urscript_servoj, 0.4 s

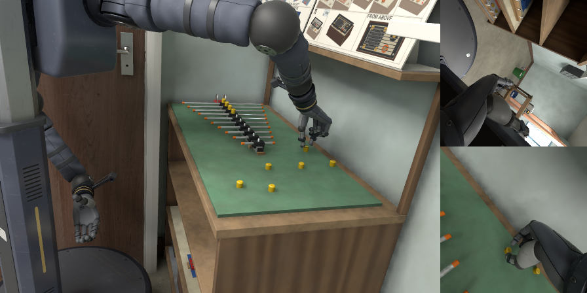R joints 74 84 -101 97 50 -36 58, 497 -524 839, 0 0 -100, 94 -34 0, 10, tips 15 29 124, 15 64 126, 7 44 74, -10 40 66, -21 39 59. L joints -6 4 -58 43 104 -70 12, 0 -103 621, -67 -57 48, 5 61 79, 96, tips 15 12 123, 21 -106 124, 4 -106 125, -13 -107 122, -28 -104 102. Torso joints 695. Base. Camera -488 -865 1217, 77 51 -38, 58 -81 9
servoj([1.2836, 1.4632, -1.7647, 1.6854, 0.8684, -0.6298, 1.0133]) # right
rq_move(228) # right
set_thumb([0.015, 0.029, 0.124]) # right
set_index([0.015, 0.064, 0.126]) # right
set_middle([0.007, 0.044, 0.074]) # right
set_ring([-0.010, 0.040, 0.066]) # right
set_little([-0.021, 0.039, 0.059]) # right
servoj([-0.1048, 0.0631, -1.0065, 0.7440, 1.8219, -1.2158, 0.2030]) # left
rq_move(0) # left
set_thumb([0.015, 0.012, 0.123]) # left
set_index([0.021, -0.106, 0.124]) # left
set_middle([0.004, -0.106, 0.125]) # left
set_ring([-0.013, -0.107, 0.122]) # left
set_little([-0.028, -0.104, 0.102]) # left
set_torso([0.695])
set_base([0.000, 0.000, 0.0000])

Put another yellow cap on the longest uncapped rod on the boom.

servoj([1.3650, 1.4402, -1.8890, 1.6672, 0.8406, -0.6058, 1.0622]) # right
rq_move(250) # right
set_thumb([0.015, 0.034, 0.124]) # right
set_index([0.016, 0.059, 0.126]) # right
set_little([-0.021, 0.039, 0.060]) # right
servoj([-0.1048, 0.0632, -1.0067, 0.7453, 1.8218, -1.2156, 0.2042]) # left
set_base([0.000, 0.000, 0.0007])
